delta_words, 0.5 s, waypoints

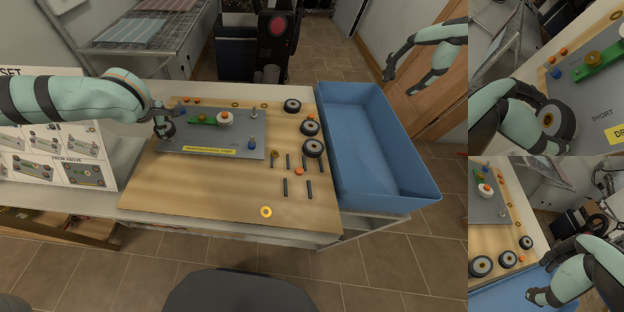R 301 200 297, 0 100 0, -39 0 92, 34, tips 12 16 105, 18 62 105, 3 62 105. L -208 363 353, 0 100 0, 22 0 -98, 51, tips 12 -7 105, 17 -70 105, 3 -71 106. Base. Head 7 42. Camera 444, -2 82 57, 100 3 0

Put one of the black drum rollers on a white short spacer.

R right 0 tipaway 0t500500500i500499500m500500500 L down 6 tipaway 0 close 15t501488500i500509500m500503500 B500500500
